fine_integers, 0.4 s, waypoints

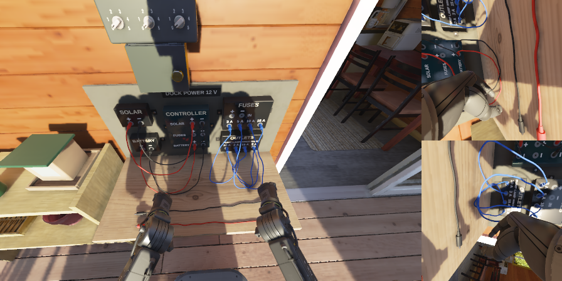R 394 -260 79, 32 -69 -65, 93 36 7, 12, tips 13 22 104, 12 57 105, 5 37 62, -9 34 56, -18 33 50. L 379 187 62, 32 65 -69, -86 50 8, 11, tips 13 -23 104, 13 -56 105, 6 -36 62, -8 -34 55, -18 -32 50. Base. Camera 131 -5 654, 70 -4 -71, -6 -100 0
39368,-25992,7871,13485,19054,-5423,1216,1267,2197,10444,1234,5692,10543,537,3653,6195,-865,3352,5590,-1822,3329,4988,37872,18702,6247,-11716,21108,5941,1099,1327,-2271,10396,1287,-5620,10490,560,-3639,6225,-847,-3379,5537,-1828,-3244,4975,0,0,0

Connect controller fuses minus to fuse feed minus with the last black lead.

39328,-26754,3816,16723,18198,-7011,1237,1299,2143,10452,1225,5658,10540,532,3657,6207,-869,3347,5580,-1801,3329,5000,37390,25658,3730,-16851,18105,7036,1075,1367,-2300,10396,1281,-5603,10496,557,-3648,6243,-849,-3378,5504,-1809,-3236,4971,-8,0,-1
